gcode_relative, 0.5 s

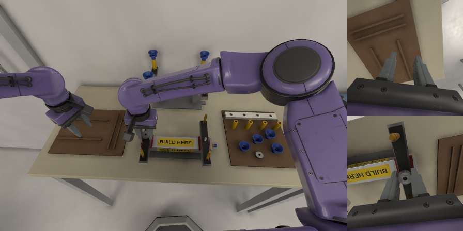R 435 82 952, 0 0 -100, 10 100 0, 27. L 456 301 981, 0 0 -100, -84 54 0, 37. Base. Camera 125 -4 1464, 61 -3 -79, -5 -100 0

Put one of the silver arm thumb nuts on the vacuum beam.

T1 G91 G1 X0.4 Y0.2 Z-2.2 A0.0 B0.0 C0.0 S0.0
T2 G91 G1 X0.0 Y0.0 Z0.0 A0.0 B0.0 C0.0 S37.4
